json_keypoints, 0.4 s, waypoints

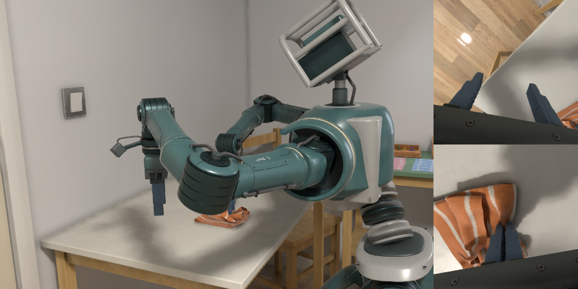R 359 -28 795, 0 0 -100, -12 -99 0, 3. L 359 346 933, 0 1 -100, 50 -86 -1, 70. Base. Camera -169 1098 1237, 44 -88 -19, -90 -44 -4
{"right": {"points": [359.2, -27.7, 915.2, 360.3, -16.1, 795.2, 357.5, -39.4, 795.2]}, "left": {"points": [359.0, 344.5, 1053.0, 381.3, 306.9, 932.6, 336.3, 384.4, 933.5]}, "base": [0.0, 0.0, 0.000]}

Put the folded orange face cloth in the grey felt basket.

{"right": {"points": [359.5, -24.8, 919.2, 360.7, -15.1, 799.2, 358.3, -34.9, 799.2]}, "left": {"points": [359.4, 344.6, 1052.8, 381.5, 307.1, 932.4, 336.6, 384.5, 933.2]}}
